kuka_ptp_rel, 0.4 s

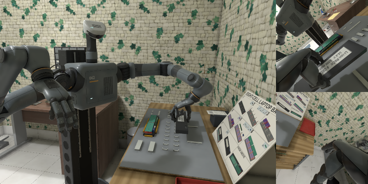R joints -13 66 50 119 -102 96 -172, 399 -404 238, 0 -1 -100, 100 -1 0, 96, tips 17 -13 122, 29 106 123, 6 107 125, -18 107 121. L joints 78 64 -75 88 128 -101 -114, 516 231 85, 1 0 -100, 91 41 1, 54, tips 17 -9 124, 26 -79 124, 6 -78 125, -13 -42 57. Torso joints 601. Base. Camera 931 -695 461, -60 77 -22, 79 62 2

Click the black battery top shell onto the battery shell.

R: PTP_REL {A1 0.05, A2 0.06, A3 -0.05, A4 -0.03, A5 0.01, A6 0.00, A7 0.04}
L: PTP_REL {A1 -2.15, A2 13.40, A3 0.91, A4 25.99, A5 3.13, A6 9.30, A7 8.89}
L: GRIP(38.8)
